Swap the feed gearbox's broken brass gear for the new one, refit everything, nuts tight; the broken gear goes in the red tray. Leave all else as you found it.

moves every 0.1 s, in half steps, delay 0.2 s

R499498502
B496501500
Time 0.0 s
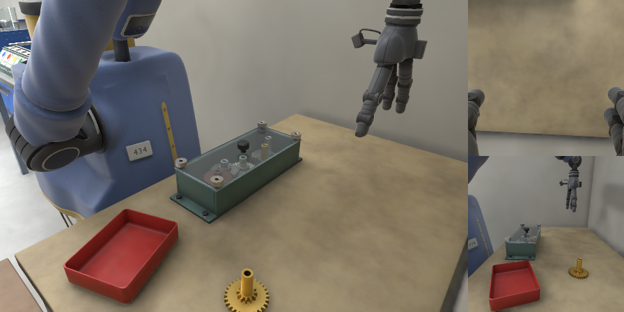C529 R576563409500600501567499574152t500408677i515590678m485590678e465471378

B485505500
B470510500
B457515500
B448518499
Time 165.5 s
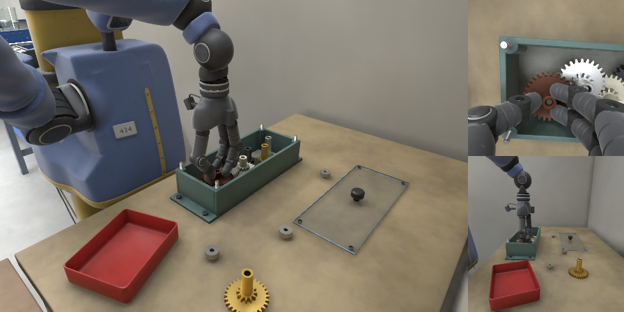C529 R489596409500600500567500574009t500484677i515514678m485517679e394484357

Rt500507497i500495497m500493498
Rt500513494i500491495m500489496
Rt500515494i500489495m500488496
R501496504t500511496i500492497m500490497
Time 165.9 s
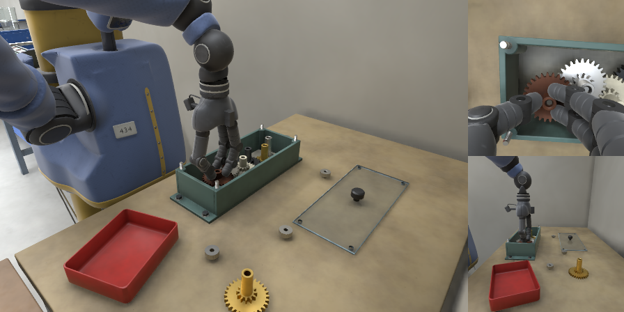C529 R489597409500600500567500574008t500484677i515512679m485517678e394485357

R501488504
R501480504e492490508
R501470502
R499462502
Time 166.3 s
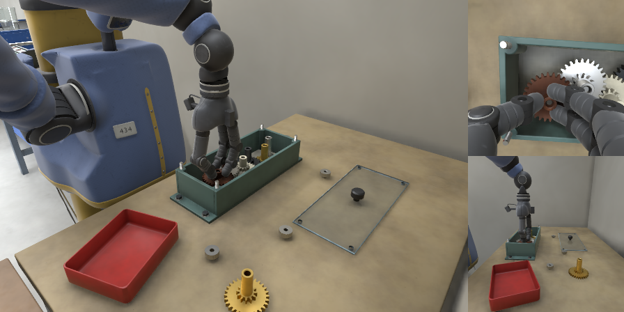C529 R489596409500600500567500574005t500486676i515510678m485516678e394484357

R499458502
R502458499
R510450483
R519444460e484482517
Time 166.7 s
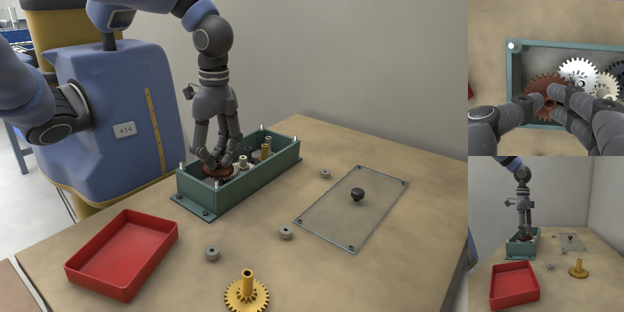C529 R489589409500600500567500574005t500486676i515510678m485516678e391481360

R528460431e490490509
R537482410m500490496e504502499
R542496398t500512495i500491497m500488496e514510492
R543500396t500514494i500490496m500487495e521510493
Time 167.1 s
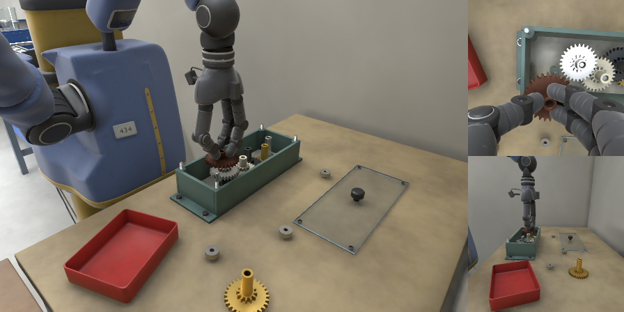C529 R492580400500600501567499574005t500486676i515510678m485516678e388478362

R542506398t500515493i500489495m500486494e527512491
R538520407e529518486
R528554431e528532474
R518586458t500515493i500490496e527546462
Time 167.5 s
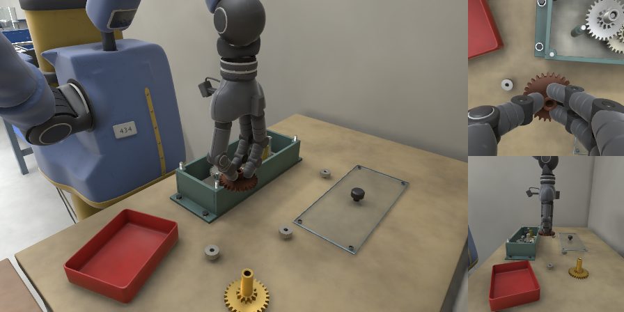C529 R501580378500600501567499574004t500486676i515510678m485516678e392480361

R508600483e522550459
R501592498e519546462
R499570504
R499548504
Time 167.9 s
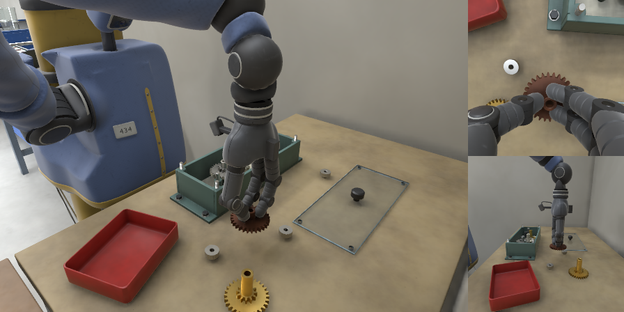C529 R505596367499600501567500574004t500486676i515509677m485516678e398488355

R499532504
R499522502t500510496i500495498m500489496
R499510502
Rm500490496
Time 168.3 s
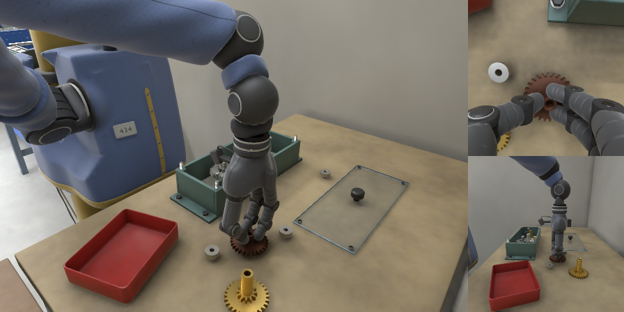C529 R505608367500600500567500574004t500487676i515509677m485516678e400494350

Rt500512495i500493498m500488496
Rt500514494i500492497m500487495
Rt500511495i500494497m500490496
Rt500504499i500498499m500496499
R501500502t500499500i500501500m500501500
Rt500498500i500502500m500502500
Rt500497500i500503500m500503500
R499498502t500496500i500505500m500504500
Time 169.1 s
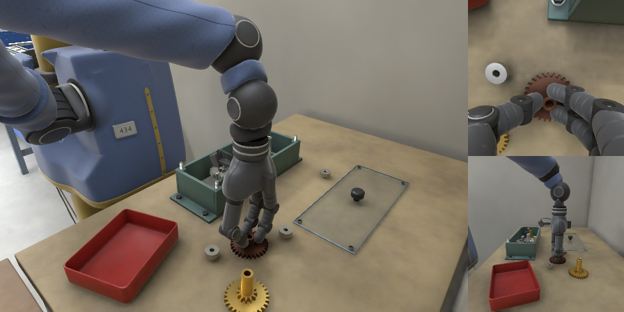C529 R505609367500600500567500574006t500485676i515511678m485517678e400494349

R499494504t500493500i500510500m500506500
R499478504t500493500i500511500m500507500
R499456504t500497500i500507500m500503500e494480516
R499422504i500502500m500498500e487464528
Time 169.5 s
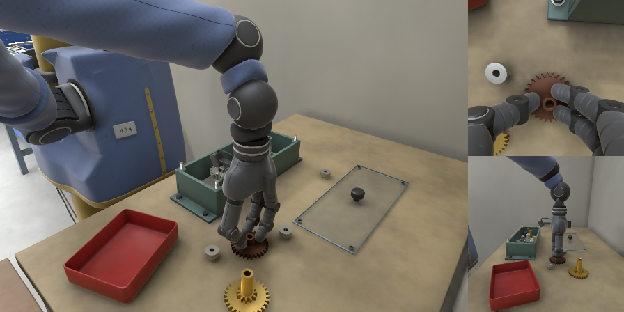C529 R505609367500600500567500574018t500480676i515518677m485522678e400494349

R499400511i500499500e484456535
R492402541e484458535
R483422577e486464533
R474456606e490474525
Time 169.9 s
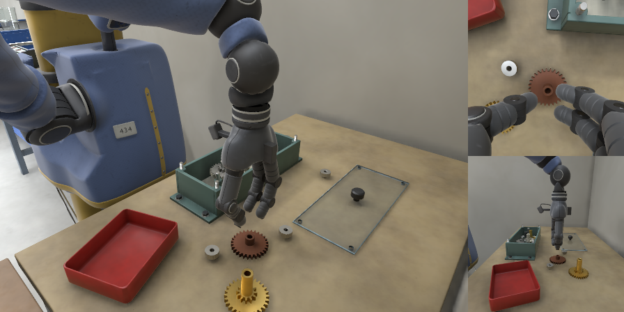C529 R505592369501600500567500574021t500478676i515521677m485521678e397487355

R471480621e496484517
R471496625e503490512
R471500625e509492510
R470502623e513492511
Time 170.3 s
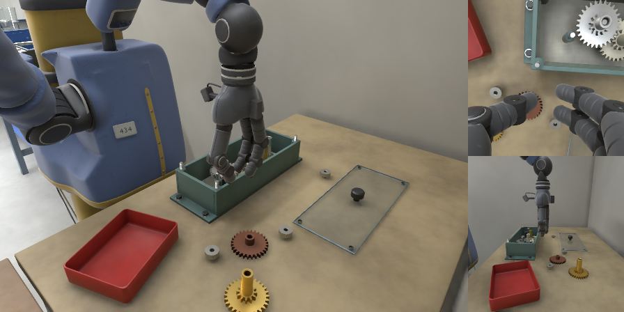C529 R500584391500600499567500574021t500478676i515521677m485521678e394481361

R471506619e519496510
R479518592502502501500e521504503
R486528559
R493522529
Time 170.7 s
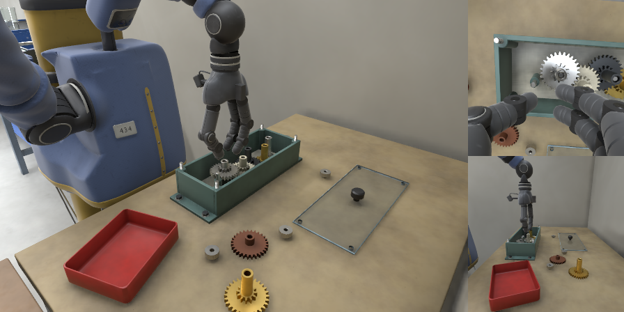C529 R494585415500600499567501574021t500478676i515521677m485521678e396478365

hold
R499500504
hold
hold
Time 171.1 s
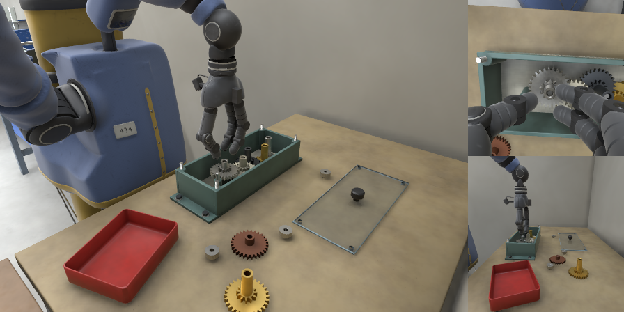C529 R492589420500600500568500574021t500478676i515521677m485521678e399479364

hold
R501510504
R501524504
R501530504
R501524502t500503500i500497500m500497500
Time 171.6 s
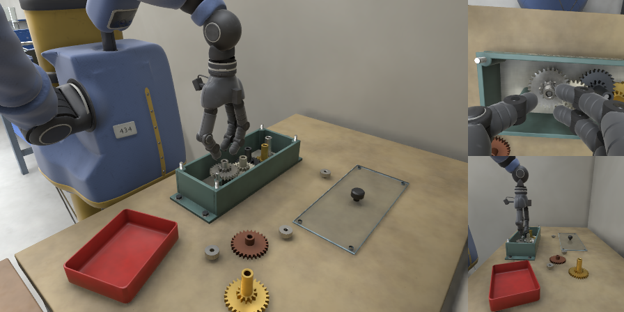C529 R492590420500600500568500574021t500478676i515521677m485521678e400479364

R501518502t500504500m500496500
R499512502i500496500m500496500
R499506502t500504500i500496500m500496500
Rt500504500m500496500
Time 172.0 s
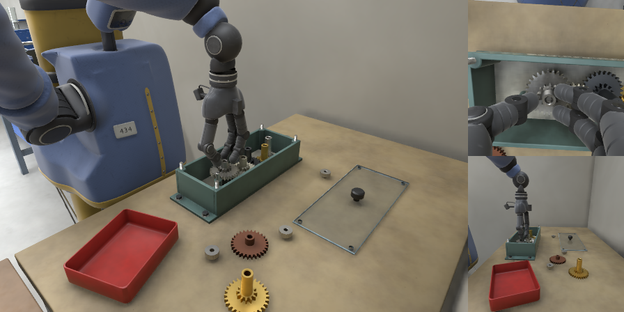C529 R493595420500600500567500574016t500480676i515519677m485519678e403482362

R501500502t500504500i500496500m500501500
Rt500499500
Rt500502499i500499500m500498499
R501500504t500507497i500496498m500493498
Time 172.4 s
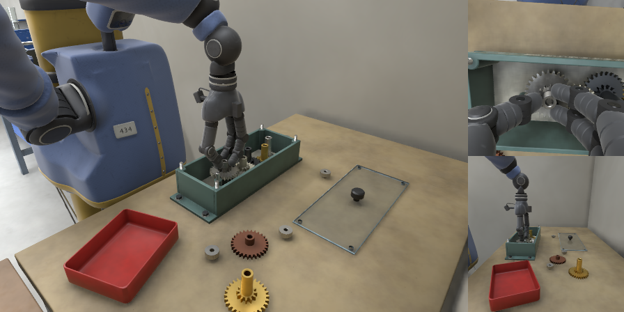C529 R493597420500600500568500574009t500484676i515515678m485517678e403483361

hold
Rt500508497i500495498m500494498
R499496502t500510496i500494498m500493498
R499490502
R501480502m500492497e489490507
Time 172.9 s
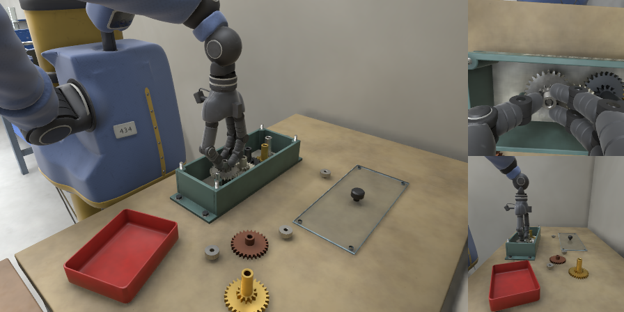C529 R493597421500600500568500574007t500485676i515514677m485515677e403483361

R501464504t500510496i500493498m500491497
R499450504t500512495i500492497m500489496
R501446502t500513494i500491496m500488495
R502444499t500511495i500492497m500489496
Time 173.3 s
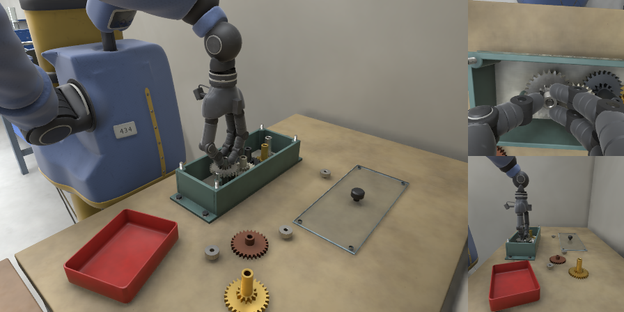C529 R493593421500600500568500574006t500486676i515514677m485515678e401481363

R514440482t500512494i500491496m500488495e480478518
R526440458t500513494m500487495e484480519
R542458431i500490496e499490511
R555482411e515504500
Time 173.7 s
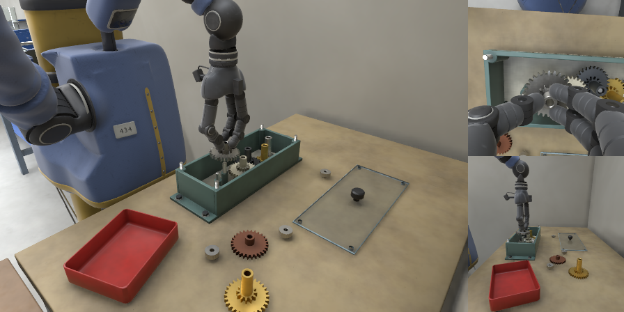C529 R494582419500600500567500574005t500487675i515513677m485515678e397477366

R563500401e526510495
R560514404e531516492
R546544424e534528479
R530576449e533540467
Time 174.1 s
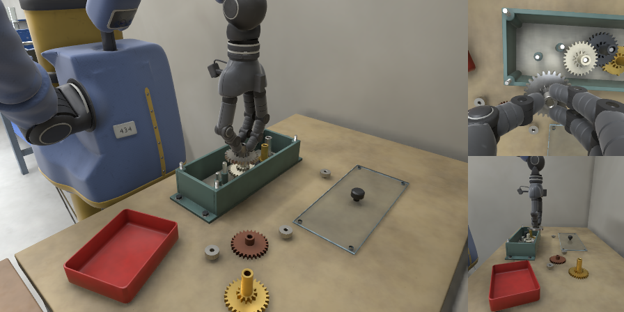C529 R504577401499600501567500574005t500487675i515513677m485515678e399476367

R514596476e531548459
R505600495e527548460
R499580504e521540468
R500554506e514530476
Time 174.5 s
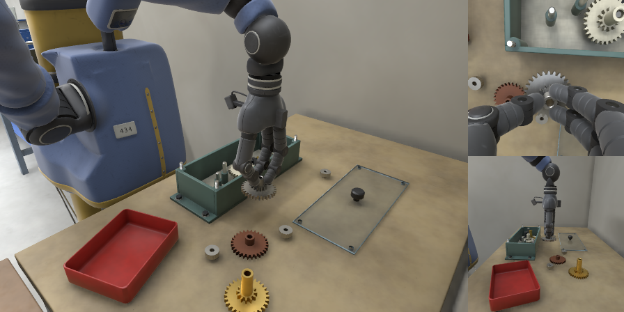C529 R512591389499600501568500574005t500487675i515513677m485515678e406483362

R499532504e508522483
R499524502e507518486
R499512502e502510491
hold
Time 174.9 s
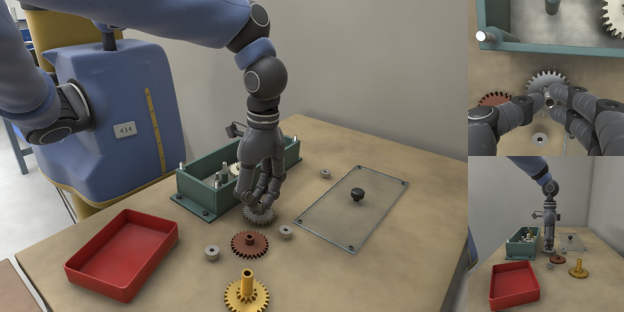C529 R512605389500600500568500574005t500487675i515513677m485515678e410490357

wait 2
Rt500507498i500496499m500493498
Rt500499500i500499500m500499500
Rt500499500i500501500m500501500
Rt500498500i500503500m500503500
R501498502t500497500i500504500m500504500
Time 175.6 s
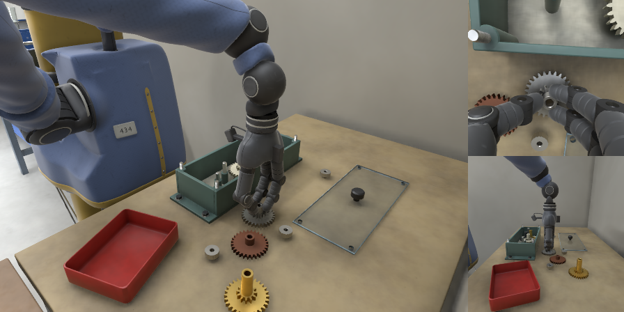C529 R512607389500600500568500574006t500485676i515513677m485515678e410490356

R501494502i500504500
R499480502t500498499i500503500m500503500
R499462502m500501500
R499432504t500498500i500502500m500501500
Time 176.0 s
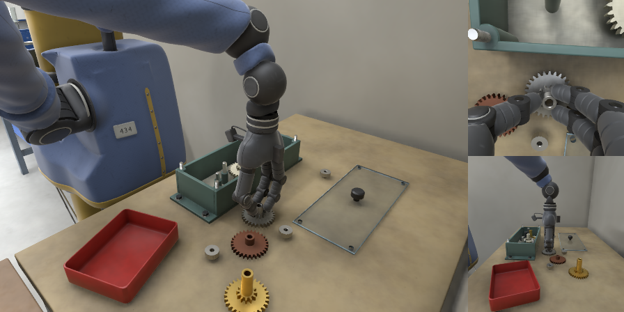C529 R512606389500600500568500574013t500482676i515516677m485518678e410490357

R499412513t500498501i500502501e479460530
R492412541t500498501e483456538
R486428574t500498501m500501500e491464535
R481458600i500501500e501476529
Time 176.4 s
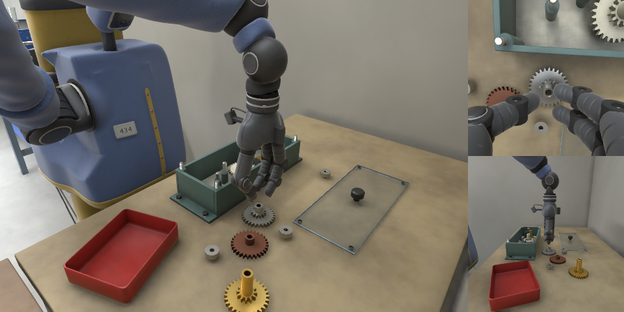C529 R511597389500600500568500574016t500481675i515518677m485519678e406485360

R479482611e510486522
R478500613e519494516
R478510607e523498510
R484522581
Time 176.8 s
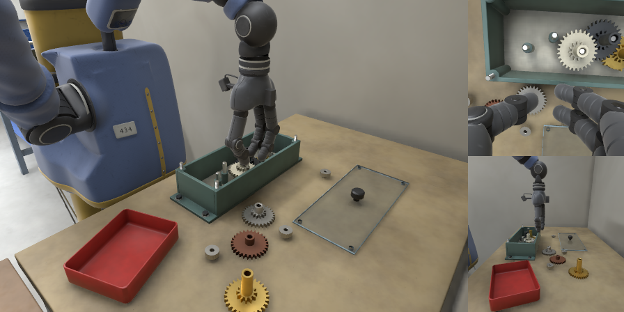C529 R508584408500600499567500574019t500479677i515520678m485520678e406478367

R490530550
R497522521
R500508508502498499500
hold
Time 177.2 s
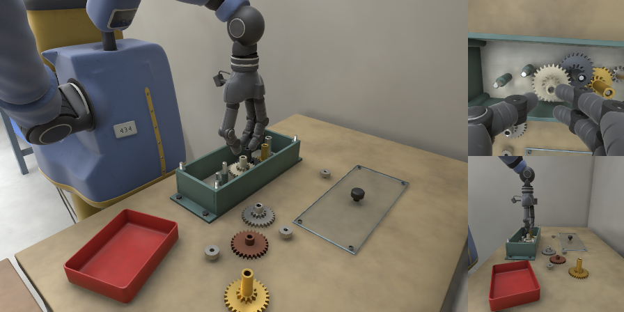C529 R504588424500600499568501574020t500479677i515520678m485520678e411478369

R499498502500500500500
R499500502
R501512504
R501524504
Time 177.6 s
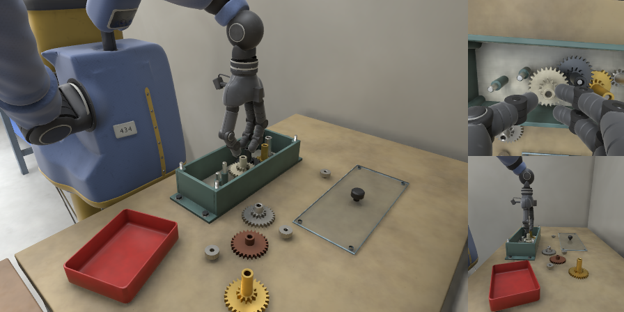C529 R504590425500600500567500574020t500479677i515520678m485520678e411479369

R501528502
R501524502t500504500i500497500m500496500
R499518502t500505500i500496500
R499512502t500505500m500496500
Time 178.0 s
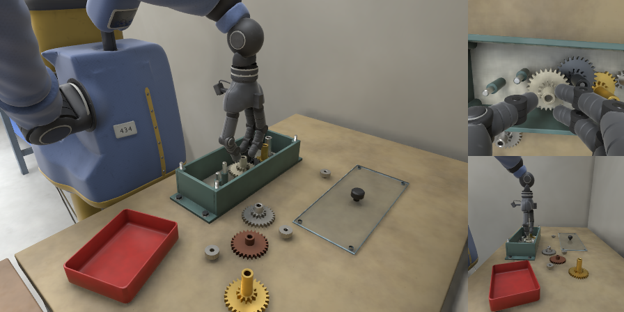C529 R504593425500600500567500574020t500479677i515520678m485520678e413481367

Rt500505500i500496500m500496500
R501502504t500505500i500496500m500496500
Rt500500499i500496500m500501500
R501502502t500504498i500499499m500498499
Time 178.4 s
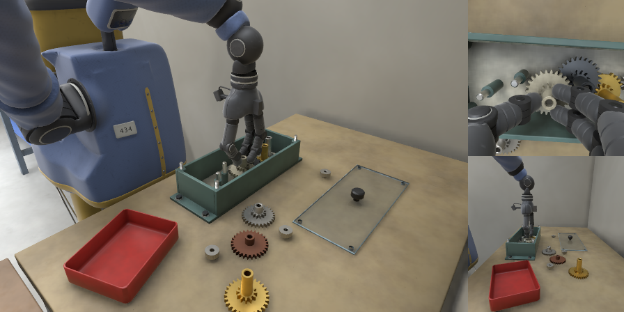C529 R504597425500600500567500574010t500484677i515516678m485516678e415483366

Rt500510496i500495498m500493498
Rt500515494i500491496m500489496
Rt500515493i500490496m500488495
Rt500515493i500489496
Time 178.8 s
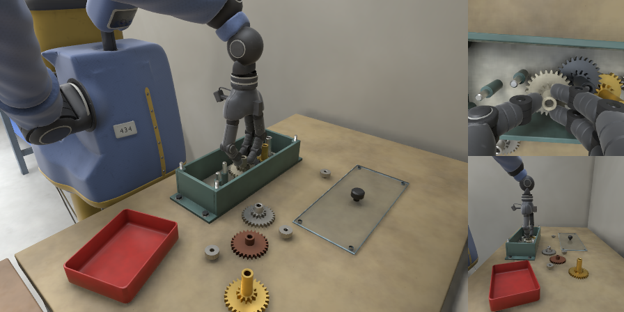C529 R504597425500600500567500574007t500485676i515515677m485515678e415483366

R501496504
R501490504e493494504
R501478504
R501460504
R501444504
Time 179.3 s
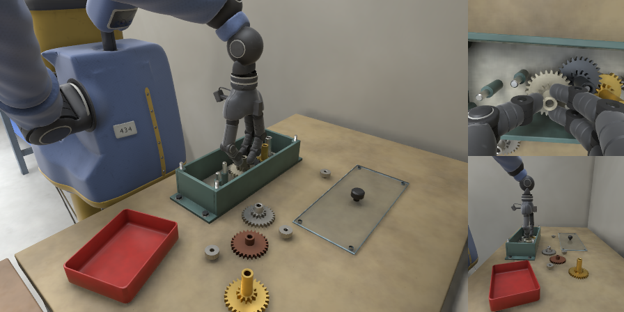C529 R504597425500600500567500574005t500486676i515514677m485514677e415483366

R501436504
R502436501e476474521
R515438488e483474523
R532440473e494478524
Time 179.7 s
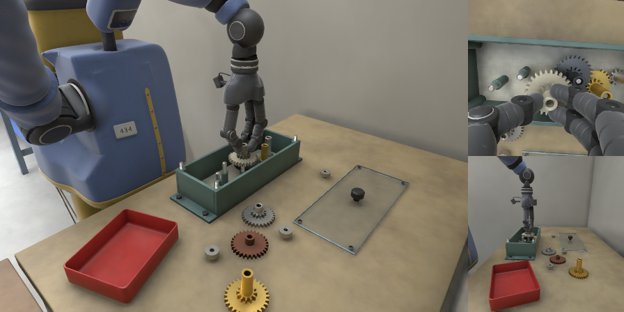C529 R504587425500600500567500574005t500487676i515514677m485514677e411478369

R556462454e518490520
R575484439e538502517
R579508432e550514508
R573528438e552522501
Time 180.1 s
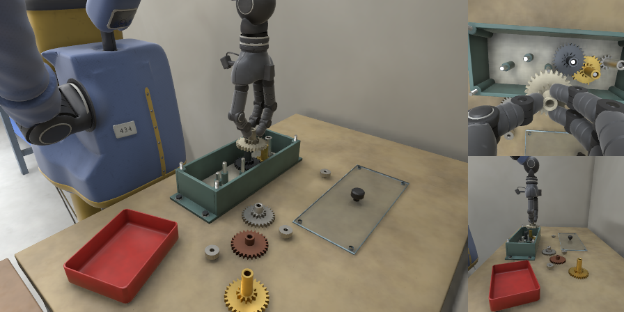C529 R511576420500600500567500574005t500487676i515514677m485514677e410474374

R551560458e547534484
R526588479e539544467
R509598494e531548461
R502590499e526546464
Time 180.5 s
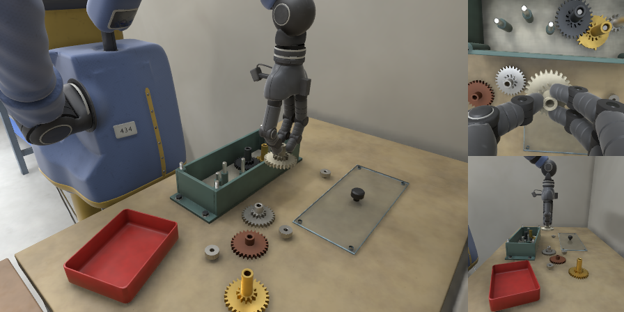C529 R525580407499600501567500574005t500487676i515514677m485514677e420478375

R499566504e520536472
R499544504e513526480
R499528504e509518485
R499522502e507514488
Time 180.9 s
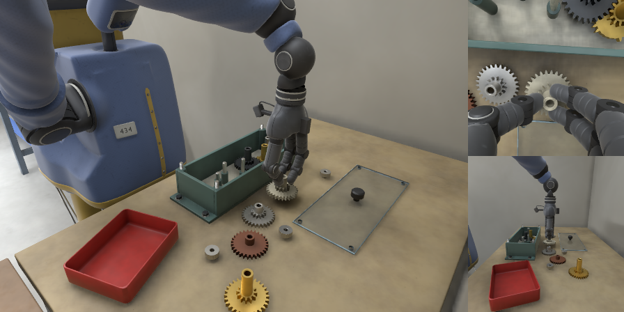C529 R527601405500600500567500574005t500487676i515514677m485514677e426487369

hold
R501502502
hold
hold
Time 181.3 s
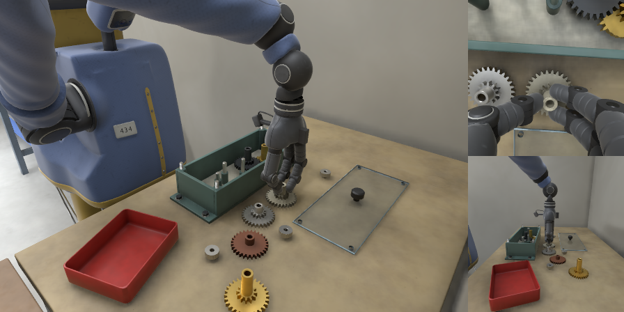C529 R527605406500600500567500574005t500487676i515514677m485514677e427488367

R501500502t500513495i500492497m500491497
Rt500504498i500498499m500497499
Rt500495500i500504500m500504500
Rt500492501i500506501m500506501
R499498502t500491501i500507501m500506501
R499492502t500495501
R499478504i500502500
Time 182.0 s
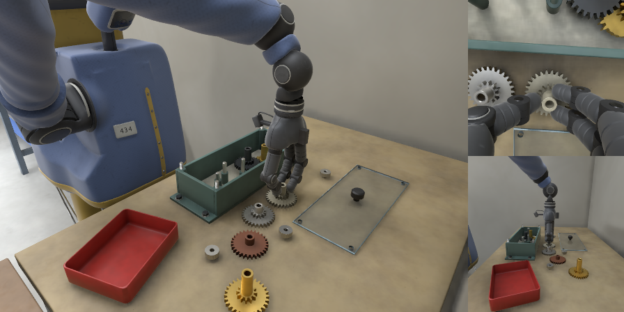C529 R527606406500600500567500574015t500481676i515518678m485518678e427489367

R501462504m500501500
R499436504m500499500
R495416512m500499500e476464527
R479418539e471460530
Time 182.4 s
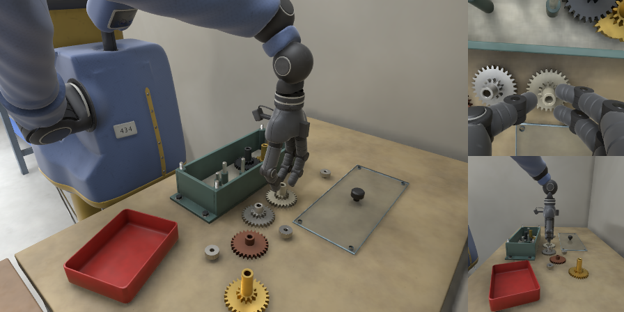C529 R527600406500600500567500574021t500477677i515521678m485521678e426487368

R462436568e472466526
R448462588e477478514
R445484597e485486506
R443502598e494494502
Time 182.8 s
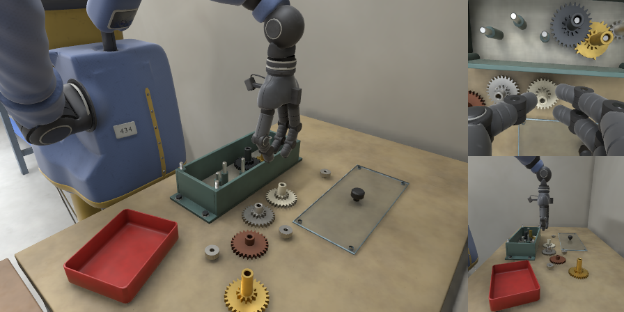C529 R521585415501600500567500574021t500477677i515521678m485520678e420479373

R447510590
R460522568
R476530541
R490524519
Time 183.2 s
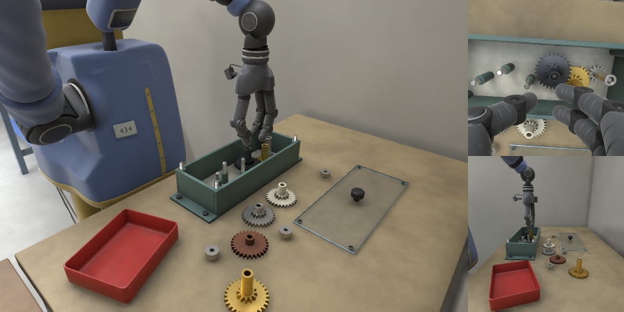C529 R510586434501600499567500574021t500477677i515521678m485520678e418477375

hold
hold
hold
R501510504
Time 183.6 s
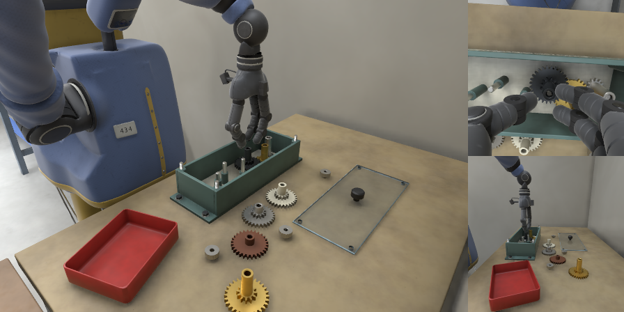C529 R508590437500600500567500574021t500477677i515521678m485520678e420479374

R501524504e509510494
R501530504
R499524504t500505500i500496500m500496500
R499518504m500495500
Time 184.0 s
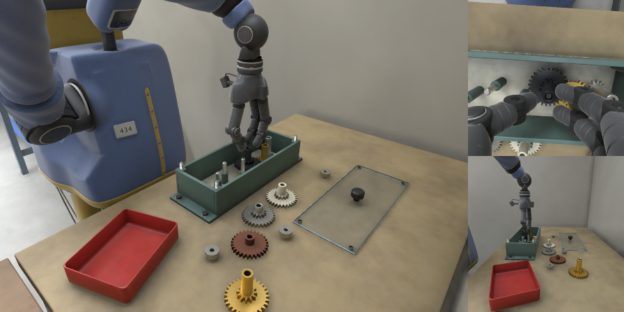C529 R508593437500600500567500574021t500477677i515521678m485520678e421480373

R499512502t500506500i500496500m500495500
R501506502t500505500i500495500m500495500
R501502502t500505500m500500499
Rt500500499i500495500
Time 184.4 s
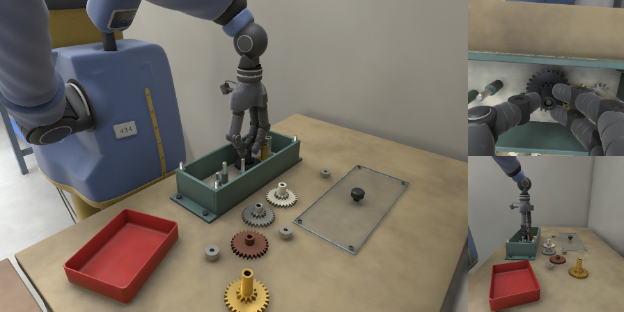C529 R508597437500600500567500574011t500483677i515517678m485516678e423481372

R501502502t500502499i500499500m500498499
Rt500508497i500496498m500492498
Rt500513495i500493497m500489497
Rt500513495i500492497m500489497
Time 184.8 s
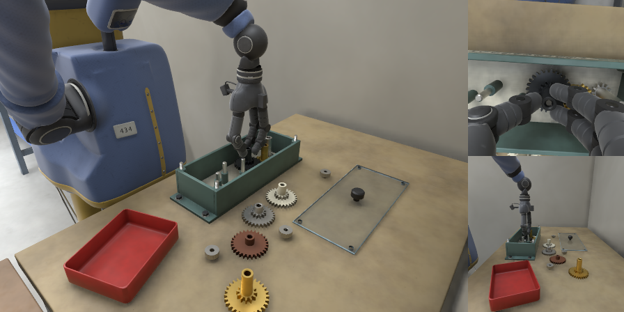C529 R508598437500600500567500574009t500484677i515514678m485516678e423482372

Ri500492497
R499496504t500513495
R499490504t500513494m500490496
R501478504
R501454504t500515493i500491496m500488495
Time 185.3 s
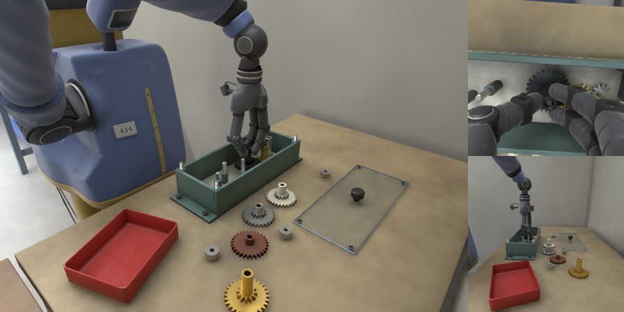C529 R508597437500600500567500574005t500486676i515513678m485514678e423482372

R499434504t500516493i500490496m500487495e472472518
R499424504e467466523
R504422501e471468524
R525424492e486474526
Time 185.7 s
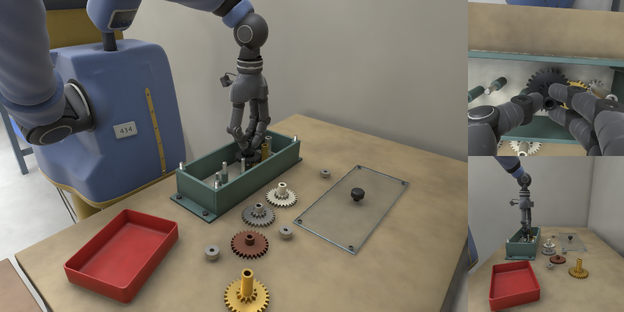C529 R508590437500600500567500574005t500486676i515513677m485514678e420479374

R549434481e505478534
R577460470e532490537
R599482460e555500535
R608500455e568510532
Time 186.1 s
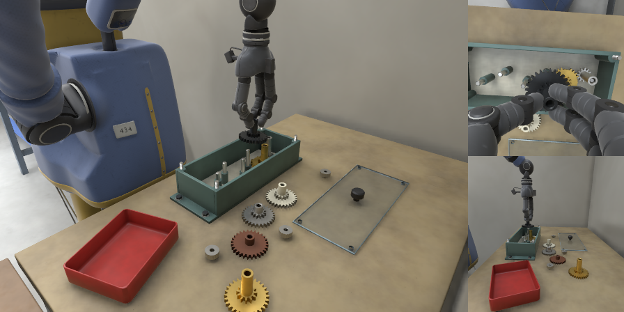C529 R512575435500600500567500574005t500487676i515513677m485514678e416473380

R604512456e569518528
R582544466m500486494e566532508
R556576477e559544487
R528598489e545550468
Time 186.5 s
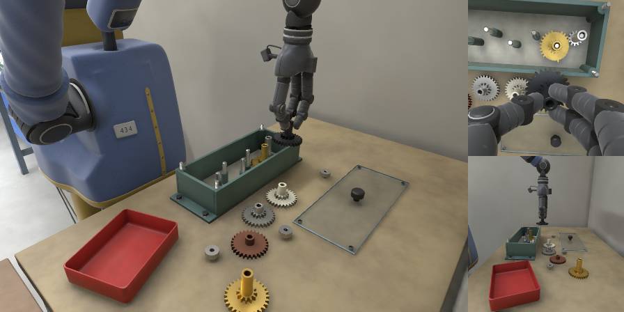C529 R534575426499600501567500574005t500487676i515513677m485514678e430474387

R510600497e535552460
R499580502e524542465
R497556505e516530475
R497534503e510522483
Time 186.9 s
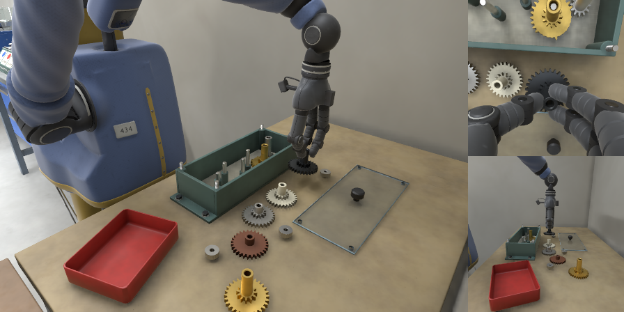C529 R542593422499600500567501574005t500487676i515513677m485514678e440483383

R499522502e507516488
R501510502e504510493
Re503506497
hold
